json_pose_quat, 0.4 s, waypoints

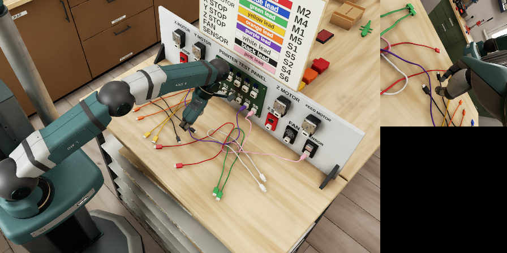R 156 545 50, -26 -3 -97, 16 -99 -2, 7, tips 15 31 123, 16 62 124, 6 43 74. Base. Camera 715 27 1009, -45 42 -78, 69 72 -1
{"arm": {"position": [0.156, 0.545, 0.050], "rotation": [0.002, 0.988, 0.082, -0.132], "gripper": 0.007, "thumb": [0.015, 0.031, 0.123], "index": [0.016, 0.062, 0.124], "middle": [0.006, 0.043, 0.074]}, "base": [0.000, 0.000, 0.000]}

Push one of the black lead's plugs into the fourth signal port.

{"arm": {"position": [0.174, 0.563, 0.035], "rotation": [-0.041, 0.998, -0.011, -0.054], "gripper": 0.002, "thumb": [0.015, 0.029, 0.124], "index": [0.014, 0.064, 0.125]}}
